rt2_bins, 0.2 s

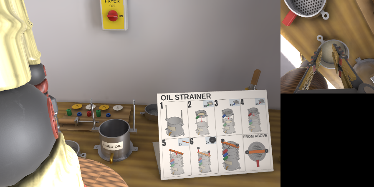R 333 250 844, 0 0 -100, 91 -42 0, 32. Camera -84 -196 1301, 87 21 -44, 24 -97 0

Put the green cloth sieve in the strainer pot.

0 112 125 125 128 128 126 194
